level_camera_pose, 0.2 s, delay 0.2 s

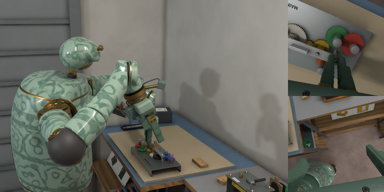R 28 364 1000, 39 91 14, 35 0 -94, 110. L 23 587 1506, 0 100 0, -49 0 87, 8. Base. Camera 680, 0 24 97, 100 0 0
R507591500539591514535500406110 L506647627500600500451500587008 B500500500

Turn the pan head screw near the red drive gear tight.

L506647627501600500538500592000
